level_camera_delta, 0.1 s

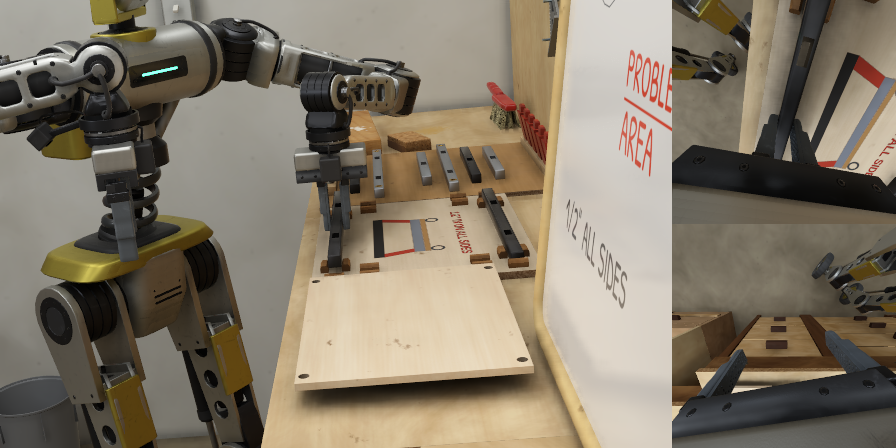R -287 335 1161, 0 100 1, -20 -1 98, 110. L -41 446 1525, 0 100 0, 100 0 -2, 19. Base. Camera 492, -3 28 96, 100 10 0

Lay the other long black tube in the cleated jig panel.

R500500500 L499502501500500500481 B500500500
